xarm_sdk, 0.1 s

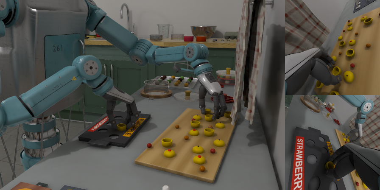R 391 -62 28, 0 0 -100, 71 71 0, 25, tips 15 24 124, 21 63 126, 4 64 125. L 646 104 40, -1 0 -100, -77 64 1, 41, tips 16 -19 124, 21 -75 126, 4 -75 125. Base. Camera 724 -769 346, -33 90 -27, 94 35 -1
right.set_servo_cartesian([391.3, -62.5, 28.4, 180.0, 0.3, 135.1])
right.set_gripper_position(220)
right.move_thumb(15.1, 24.0, 124.4)
right.move_index(21.4, 63.2, 125.8)
right.move_middle(4.0, 64.5, 125.3)
left.set_servo_cartesian([646.4, 104.2, 39.7, 179.4, -0.2, -130.0])
left.set_gripper_position(363)
left.move_thumb(15.7, -18.7, 124.3)
left.move_index(20.9, -74.8, 125.6)
left.move_middle(4.0, -74.5, 125.4)
base.move(0.0, 0.0, 0.0)

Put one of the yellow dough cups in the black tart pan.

right.set_servo_cartesian([391.4, -62.5, 28.0, 180.0, 0.3, 135.1])
right.set_gripper_position(262)
right.move_thumb(15.1, 21.5, 124.4)
right.move_index(21.4, 66.2, 125.3)
right.move_middle(4.0, 68.0, 125.3)
left.set_servo_cartesian([646.5, 104.1, 32.4, 179.5, -0.1, -130.0])
left.set_gripper_position(286)
left.move_thumb(14.7, -21.9, 124.3)
left.move_index(20.9, -68.6, 125.6)
left.move_middle(4.0, -69.4, 125.4)
